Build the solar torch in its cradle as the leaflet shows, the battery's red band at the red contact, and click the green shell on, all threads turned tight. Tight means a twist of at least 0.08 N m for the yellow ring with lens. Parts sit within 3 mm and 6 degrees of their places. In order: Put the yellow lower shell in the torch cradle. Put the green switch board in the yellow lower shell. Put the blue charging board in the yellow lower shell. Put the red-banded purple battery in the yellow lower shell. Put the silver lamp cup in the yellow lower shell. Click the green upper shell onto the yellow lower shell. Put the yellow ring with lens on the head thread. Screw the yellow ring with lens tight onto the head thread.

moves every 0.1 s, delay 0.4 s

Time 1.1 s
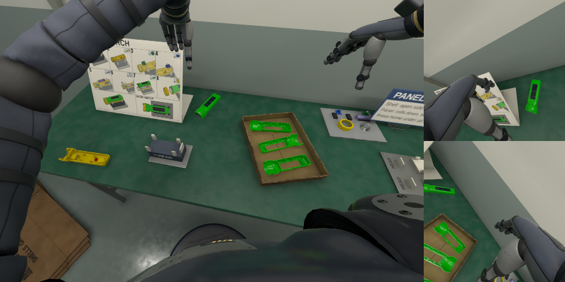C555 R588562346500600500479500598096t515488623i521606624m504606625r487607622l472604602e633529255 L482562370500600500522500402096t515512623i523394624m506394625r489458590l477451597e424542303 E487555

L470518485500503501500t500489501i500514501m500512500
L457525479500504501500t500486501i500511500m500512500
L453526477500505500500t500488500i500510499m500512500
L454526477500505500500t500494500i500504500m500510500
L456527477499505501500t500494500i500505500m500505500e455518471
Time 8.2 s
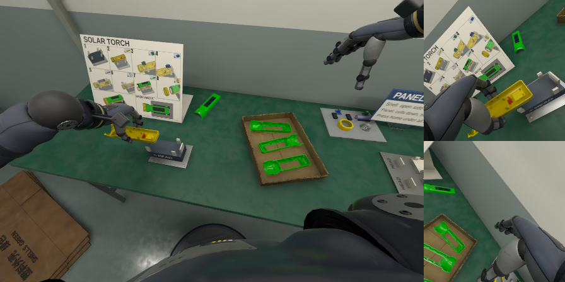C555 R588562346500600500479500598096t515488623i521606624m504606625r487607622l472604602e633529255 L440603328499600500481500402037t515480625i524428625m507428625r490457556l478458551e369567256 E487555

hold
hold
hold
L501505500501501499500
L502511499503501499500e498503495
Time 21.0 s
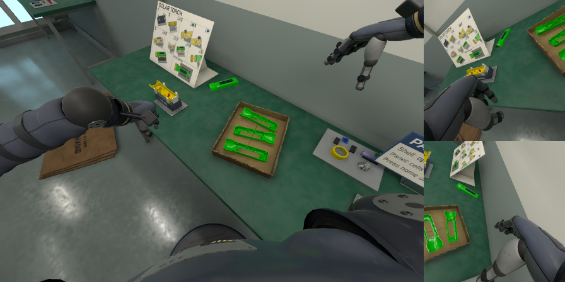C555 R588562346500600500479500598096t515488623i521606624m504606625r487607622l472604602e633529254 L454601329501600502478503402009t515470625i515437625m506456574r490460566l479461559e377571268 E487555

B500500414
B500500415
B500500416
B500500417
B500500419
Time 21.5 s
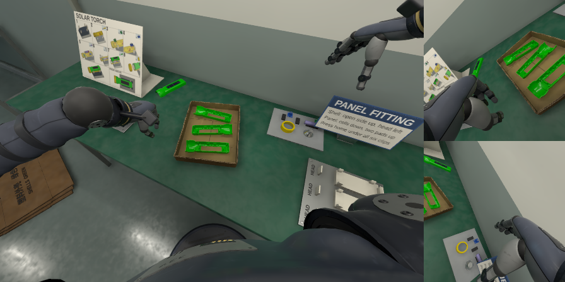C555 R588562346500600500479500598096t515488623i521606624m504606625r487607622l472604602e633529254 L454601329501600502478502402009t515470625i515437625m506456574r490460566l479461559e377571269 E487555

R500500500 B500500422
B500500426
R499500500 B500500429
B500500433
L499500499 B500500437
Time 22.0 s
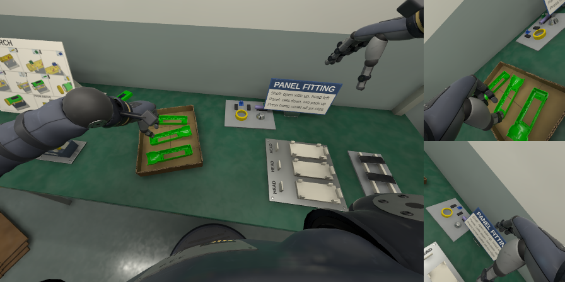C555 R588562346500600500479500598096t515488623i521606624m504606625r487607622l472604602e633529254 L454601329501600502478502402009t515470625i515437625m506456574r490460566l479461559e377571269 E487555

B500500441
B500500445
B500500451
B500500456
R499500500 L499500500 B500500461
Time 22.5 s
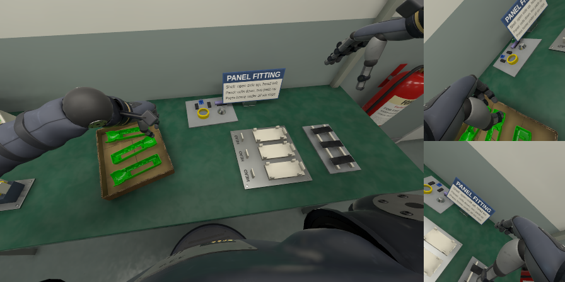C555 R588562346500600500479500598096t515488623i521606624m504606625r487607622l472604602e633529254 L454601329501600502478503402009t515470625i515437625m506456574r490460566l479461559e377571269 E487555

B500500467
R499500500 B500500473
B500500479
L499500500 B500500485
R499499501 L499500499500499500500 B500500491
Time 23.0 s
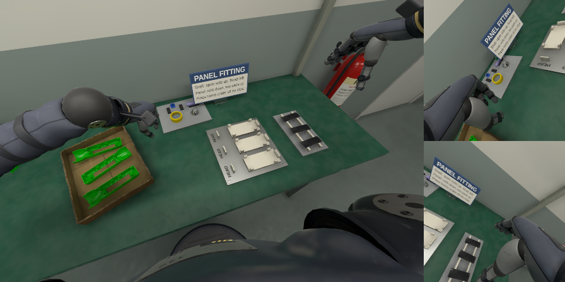C555 R588562346500600500479500598096t515488623i521606624m504606625r487607622l472604602e633529254 L454601329501600502478503402009t515470625i515437625m506456574r490460566l479461559e377571268 E487555

hold
R499500500 L499500500
hold
hold
hold
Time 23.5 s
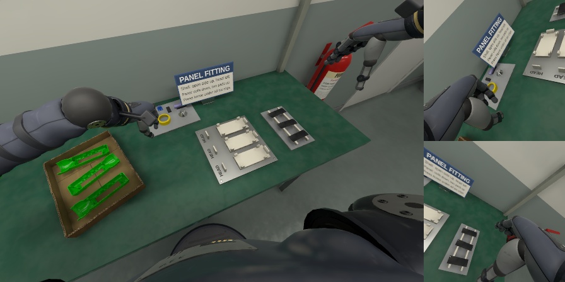C555 R588562346500600500478500598096t515488623i521606624m504606625r487607622l472604602e633529254 L453601329501600502479503402009t515470625i515437625m506456574r490460566l479461559e377571268 E487555

E509499
E533495
E567490
E600486
E622483
E630482
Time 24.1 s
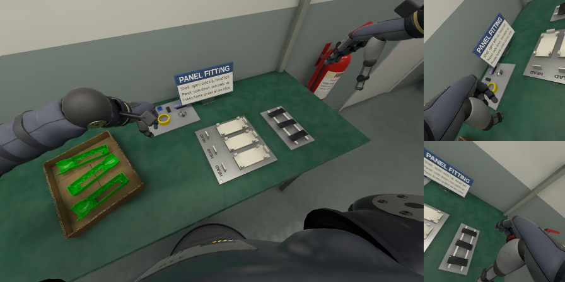C555 R588562346500600500479500598096t515488623i521606624m504606625r487607622l472604602e633529254 L454601329501600502479503402009t515470625i515437625m506456574r490460566l479461559e377571269 E488555

E623482
E600486
E564491
hold
hold
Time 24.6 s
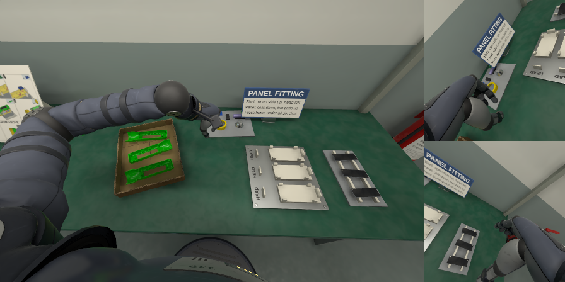C551 R633563288500600500529500596096t515488623i521606624m504606625r487607622l472604602e628530186 L507602338502600502434503425009t515470625i515437625m506456574r490460566l479461559e410572322 E516551

hold
hold
hold
hold
L515506514496495495500
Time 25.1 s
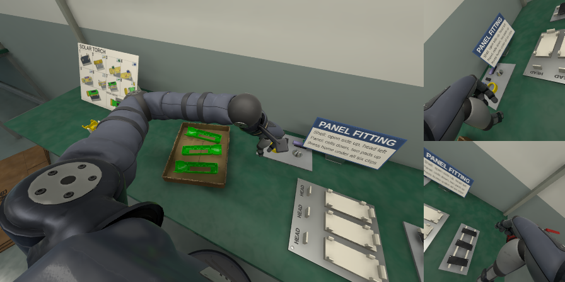C548 R645564238500600500560500580096t515488623i521606624m504606625r487607622l472604602e604531144 L544603329502600501412503452009t515470625i515437625m506456574r490460566l479461559e448573347 E537548

L531512529492490491500
L537515535490489489500
L537515535490489489500
L537515534490488488500
L537514534490487488500e517514496
L537514534490488488500
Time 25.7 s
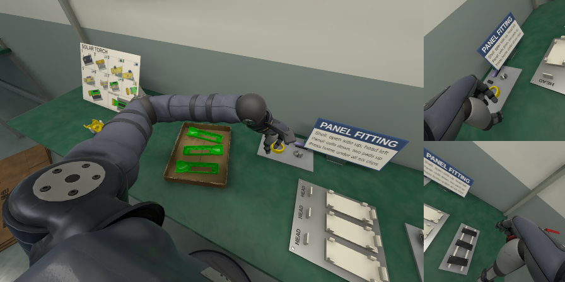C548 R645564237500600500560500580096t515488623i521606624m504606625r487607622l472604602e604531144 L553607336511599494417505444009t515470625i515437625m506456574r490460566l479461559e450576347 E537548

L537515534490488488500
L537516534490488488500
L537515534491488489500
L537515534491487489500
L534514531491488489500
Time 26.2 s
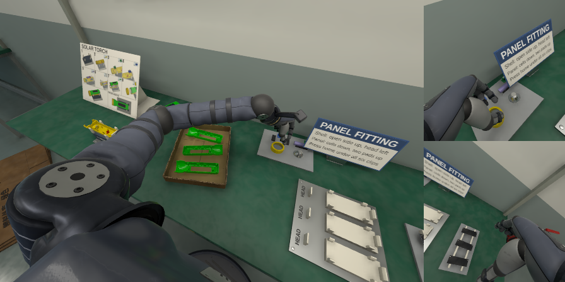C548 R645564237500600500560500580096t515488623i521606624m504606625r487607622l472604602e604531144 L574614353533592480432508427009t515470625i515437625m506456574r490460566l479461559e460584345 E537548

L521510519494492493500
L508503507
hold
L500499500501500499500
L500500500
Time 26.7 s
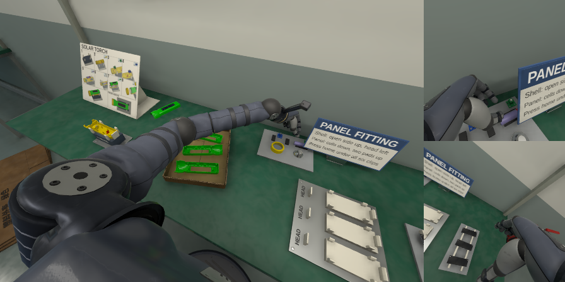C548 R645564237500600500560500580096t515488623i521606624m504606625r487607622l472604602e604531143 L593622370554580473450505413009t515470625i515437625m506456574r490460566l479461559e476591339 E537548

hold
L501500500
L507504500499498500500
L515508499499497500500
L519510499499496501500e521498494
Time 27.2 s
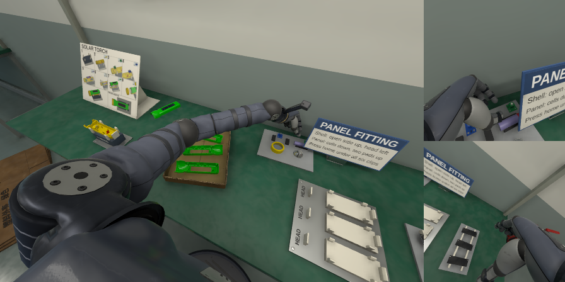C548 R645564237500600500560500580096t515488623i521606624m504606625r487607622l472604602e604531143 L594622371556579474452505413009t515470625i515437625m506456574r490460566l479461559e478592338 E537548

L519510499499496501500
L516510499500497500500
L512510498500498500500
L508510498
L507509497
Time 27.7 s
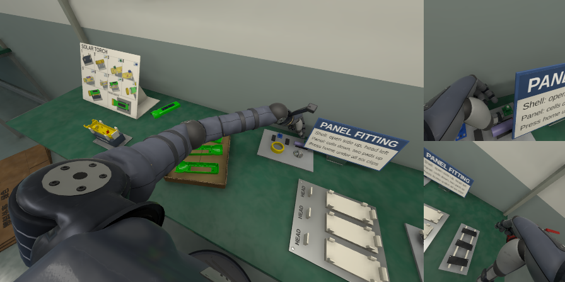C548 R645564237500600500560500580096t515488623i521606624m504606625r487607622l472604602e604531144 L600626370556579475456503410009t515470625i515437625m506456574r490460566l479461559e484592336 E537548

L506509497
L505508497
L502505499
hold
hold
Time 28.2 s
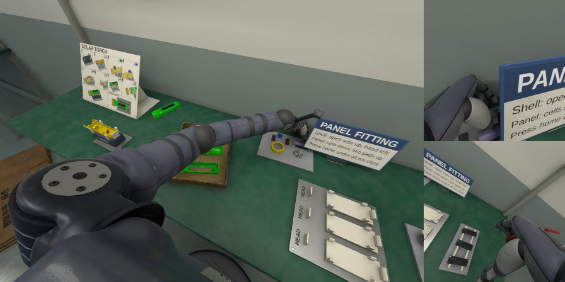C548 R645564237500600500560500580096t515488623i521606624m504606625r487607622l472604602e604531143 L606631369557579476458503409009t515470625i515437625m506456574r490460566l479461559e491593333 E537548

Lt500495500i500504500
Lt500494500
Lt500494500i501505500
Lt500494500i501505500
Lt500499500i500501500
Lt500495498i500505498m500500499r500500499l500500499
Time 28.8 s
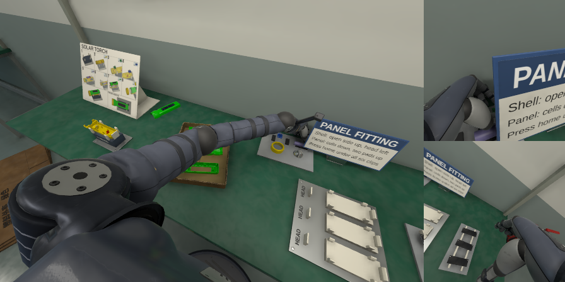C548 R645564237500600500560500580096t515488623i521606624m504606625r487607622l472604602e604531144 L607633369557579476458503409006t515468625i515438625m506456574r490460566l479461559e493593332 E537548

Lt501493497i501507497m500500497r500500497l500500497
hold
Lt500491497i501507498m500500497r500500497l501499497
Lm500500497r500500497
Lm500500497r500500497l501499498
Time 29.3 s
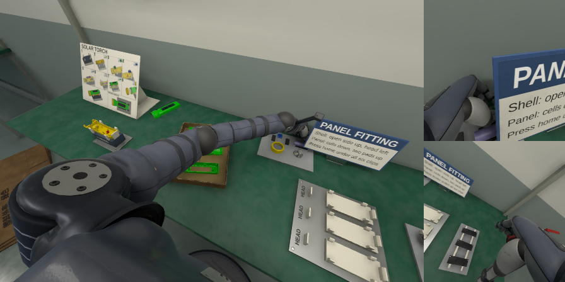C548 R645564237500600500560500580096t515488623i521606624m504606625r487607622l472604602e604531144 L607633369557579476458503409001t515465625i516441625m506456574r490460566l479461559e493593332 E537548

L500499500
L498495501t501492498m500500497r500499497l500500498
L494490502
L488484505
L481481507m500500497r499499499l500499499
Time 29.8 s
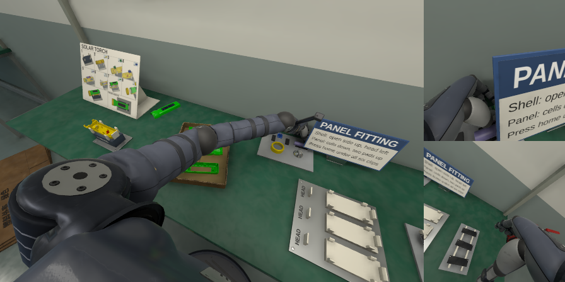C548 R645564237500600500560500580096t515488623i521606624m504606625r487607622l472604602e604531144 L607633369557579476458503409000t515464624i516441625m506456569r490460561l479460555e493593332 E537548

L478479507
L476480507
L472482503500502500500e469495512
L466486499500503500500e463496512
L462492492500506500500
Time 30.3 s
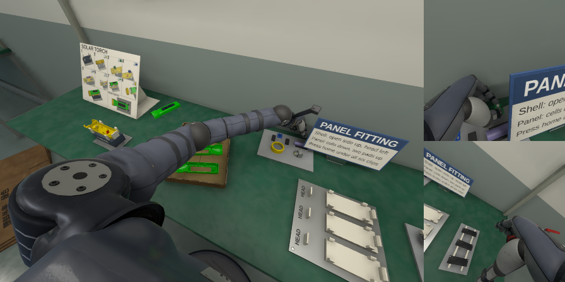C548 R645564237500600500560500580096t515488623i521606624m504606625r487607622l472604602e604531144 L601625371557579477458504409000t515464624i516441625m506456565r490459558l479459552e487592335 E537548

L459499485499508500500
L458502482499509500500
L458503481500509500500
L458503481500509500500
L459504482499509500500
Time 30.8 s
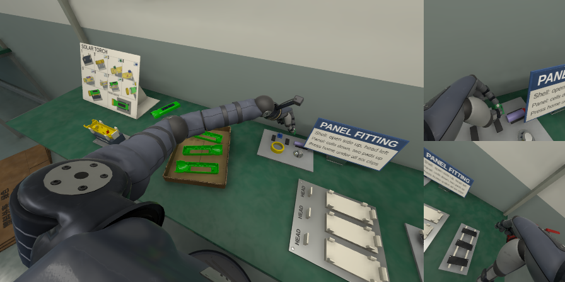C548 R645564237500600500560500580096t515488623i521606624m504606625r487607622l472604602e604531143 L584618370555579474452504412000t515464624i516441625m506456564r490458558l478459552e470591341 E537548

L464509484499508500500e462492497
L472515487500507500500t502492498r500499499
L484521493
L495523498
L500516500
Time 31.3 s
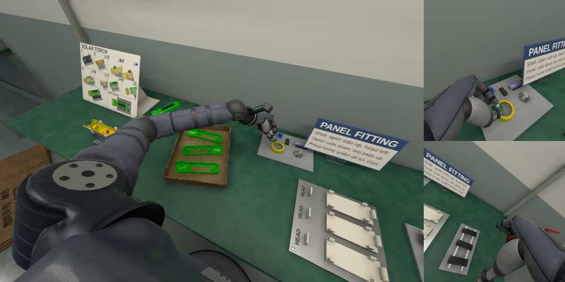C548 R645564237500600500560500580096t515488623i521606624m504606625r487607622l472604602e604531144 L561620360551579465440504420000t515464624i516441625m506456564r490458558l478459552e445591340 E537548

hold
hold
hold
L500502500500507500500
L501505501500514501500
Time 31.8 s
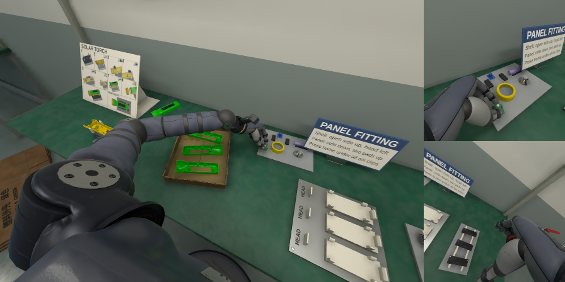C548 R645564237500600500560500580096t515488623i521606624m504606625r487607622l472604602e604531143 L555629357549579463436504423000t515464624i516441625m506456564r490458557l478459552e437591338 E537548

L502505502500517500500
L502505502499516500500
L501504501500512500500
L501504500500507500500
hold
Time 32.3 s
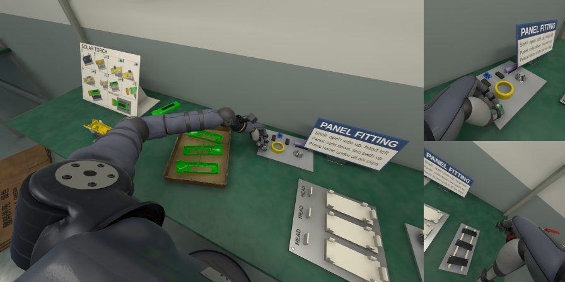C548 R645564237500600500560500580096t515488623i521606624m504606625r487607622l472604602e604531144 L555630357543579457426503432000t516464624i516441625m506456564r490458557l478459552e439590339 E537548

hold
hold
Lt501496499i501504499
Lt499500500i500501500
Lt500502500i500499500
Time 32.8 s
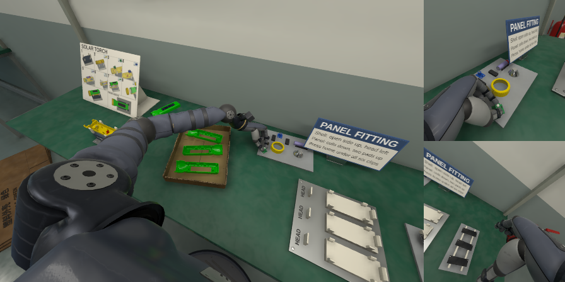C548 R645564237500600500560500580096t515488623i521606624m504606625r487607622l472604602e604531144 L556632357536579450417503444000t516464624i516441625m506456564r490458557l478459552e443591340 E537548

L499499500t500503500i499497500
L499493500t500503500i499496500
L500487500500499500500t500505500i499495500m500500502r500500502l500500502
L500486500501493503500i500497500l500502504
L500489499501486507500m500501507r500503504l500501503
L500492498502481509500r500503504l501502505
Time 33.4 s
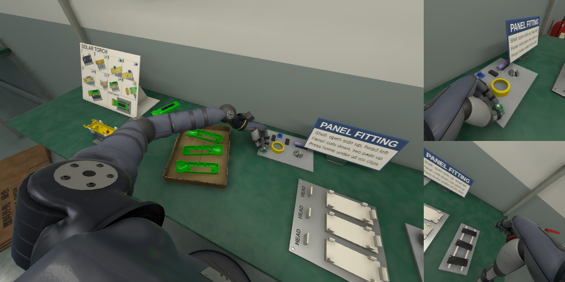C548 R645564237500600500560500580096t515488623i521606624m504606625r487607622l472604602e604531143 L555632357536579450417503444004t515466625i516440626m506456564r490458557l478459552e443591340 E537548

L501495497502478511500m500499504r500502504
L501497498502476512500m500500502
L501496499502475512500m500500502r500500502
L501497499502475512500l500500501
L502497499502474512500m500500502r500499501
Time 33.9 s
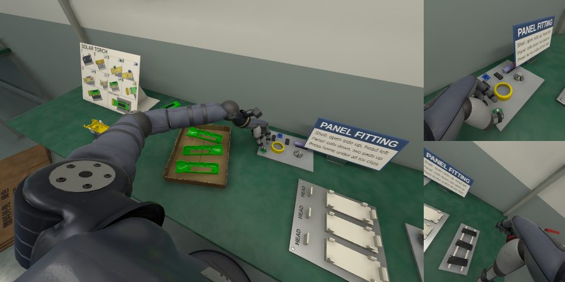C548 R645564237500600500560500580096t515488623i521606624m504606625r487607622l472604602e604531144 L555627357537583458428498430010t515471625i515435626m506457570r490460562l478460556e441586342 E537548

L502497499502473513500r500499501e535498504
L502497498502473513500r500499501
L502498498502473514500
L503499498502473514500
L503498498502473514500
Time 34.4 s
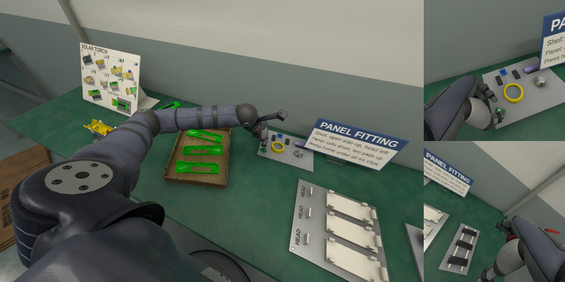C548 R645564237500600500560500580096t515488623i521606624m504606625r487607622l472604602e604531144 L556625357533592478468489406010t515471625i515435626m507457573r490461565l478461559e451586343 E537548

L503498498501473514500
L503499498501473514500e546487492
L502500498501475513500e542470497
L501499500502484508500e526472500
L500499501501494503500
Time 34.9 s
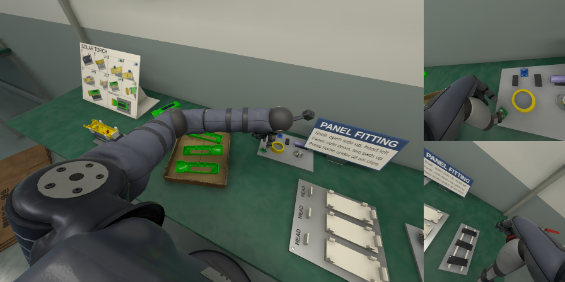C548 R645564237500600500560500580096t515488623i521606624m504606625r487607622l472604602e604531144 L556624357517598495520492402010t515471625i515435626m507457574r490460566l478461560e473585342 E537548

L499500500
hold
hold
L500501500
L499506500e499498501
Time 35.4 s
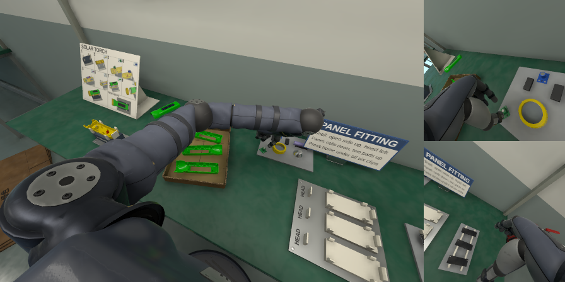C548 R645565237500600500560500580096t515488623i521606624m504606625r487607622l472604602e604531144 L556624357500600501553501415010t515471625i515435626m507457574r490460566l478461560e489576341 E537548

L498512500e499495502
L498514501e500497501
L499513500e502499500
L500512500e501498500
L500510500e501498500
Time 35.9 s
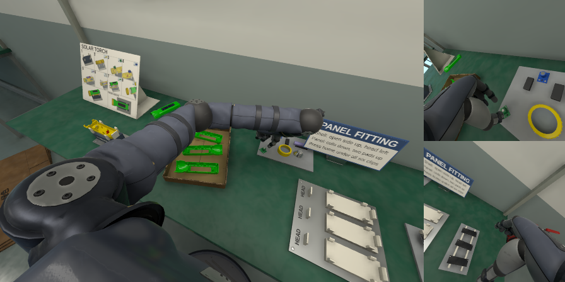C548 R645565237500600500560500580096t515488623i521606624m504606625r487607622l472604602e604531144 L556625357500600500553500415010t515471625i515435626m507457574r490460566l478461560e489576341 E537548

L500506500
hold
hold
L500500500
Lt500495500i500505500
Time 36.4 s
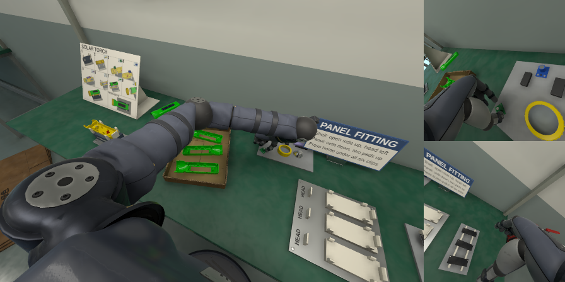C548 R645565237500600500560500580096t515488623i521606624m504606625r487607622l472604602e604531144 L556632357500600500553500415010t515471625i515435626m507457574r490460566l478461560e490575341 E537548

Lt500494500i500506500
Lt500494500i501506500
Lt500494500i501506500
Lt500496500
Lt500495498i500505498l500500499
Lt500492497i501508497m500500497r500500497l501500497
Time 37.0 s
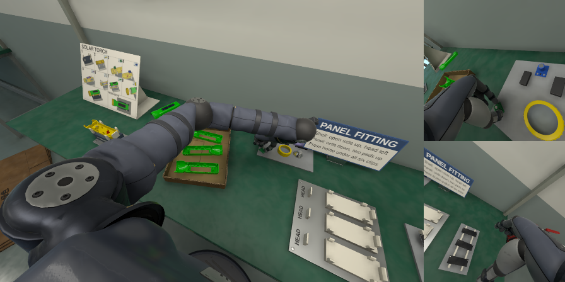C548 R645565237500600500560500580096t515488623i521606624m504606625r487607622l472604602e604531143 L556632357500600500553500415003t515467625i515440626m507457574r490460566l478461560e490575341 E537548

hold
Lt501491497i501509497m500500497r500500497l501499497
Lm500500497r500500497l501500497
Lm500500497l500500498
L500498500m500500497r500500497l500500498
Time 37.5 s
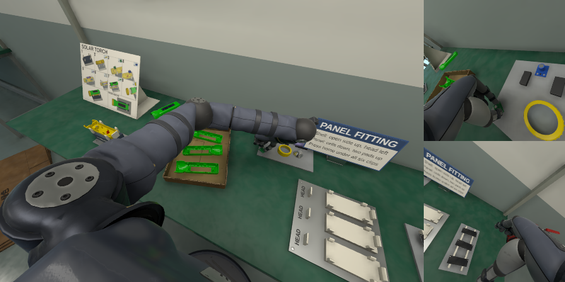C548 R645565237500600500560500580096t515488623i521606624m504606625r487607622l472604602e604531143 L556632357500600500553500415000t515465625i516442626m507456572r490460564l479461558e490575341 E537548

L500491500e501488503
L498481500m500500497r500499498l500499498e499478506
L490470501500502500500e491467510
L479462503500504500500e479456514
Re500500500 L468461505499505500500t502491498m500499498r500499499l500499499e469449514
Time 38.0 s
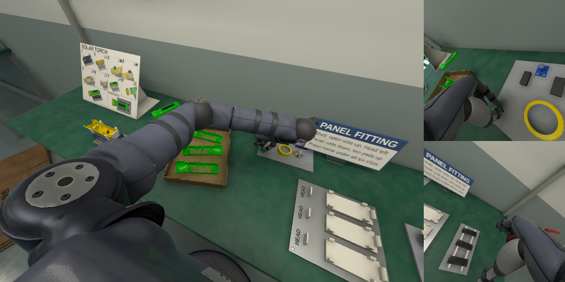C548 R645565237500600500560500580096t515488623i521606624m504606625r487607622l472604602e604531143 L556632357500600500553500415000t515464624i516442626m507456568r490460560l479461554e490575341 E537548

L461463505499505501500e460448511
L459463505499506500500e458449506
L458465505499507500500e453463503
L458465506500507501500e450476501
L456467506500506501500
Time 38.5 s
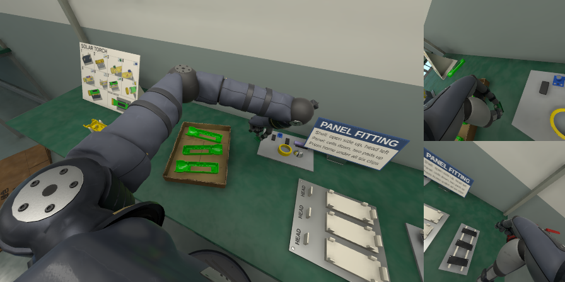C548 R645564237500600500560500580096t515488623i521606624m504606625r487607622l472604602e604532144 L546614359500600500548500412001t515464625i516442626m507456565r490459558l478459552e481556347 E537548

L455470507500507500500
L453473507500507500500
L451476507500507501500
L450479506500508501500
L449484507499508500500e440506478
